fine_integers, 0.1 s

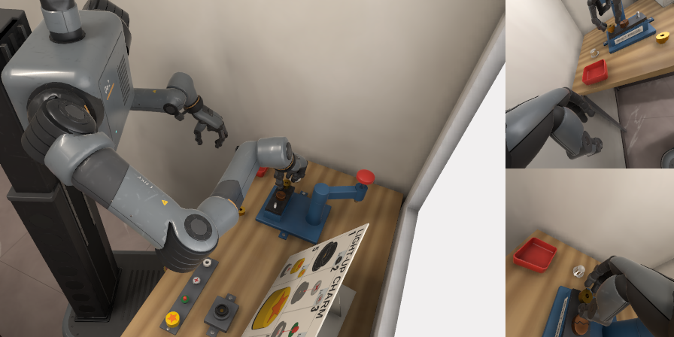R 552 30 87, 0 0 -100, 67 74 0, 31, tips 17 23 123, 26 71 124, 6 70 124, -13 40 66. L 314 236 44, -10 -1 -99, -99 -5 11, 40, tips 17 -18 123, 26 -75 124, 6 -75 125, -13 -40 67. Base. Camera 386 -759 932, 6 70 -71, 100 -2 6
55203,3027,8710,-11339,-29280,70,3093,1694,2308,12333,2571,7087,12447,560,7014,12431,-1314,4043,6601,31351,23614,4388,22185,-21079,-1057,4041,1658,-1824,12338,2613,-7529,12431,560,-7502,12471,-1310,-4018,6670,0,0,0

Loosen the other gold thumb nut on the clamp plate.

55286,3198,8629,-18201,-25571,65,3140,1725,2253,12344,2580,7152,12446,560,7000,12439,-1321,4042,6651,31365,23650,4372,22187,-21079,-1053,4068,1667,-1814,12340,2591,-7499,12432,560,-7497,12475,-1322,-4043,6592,3,0,2
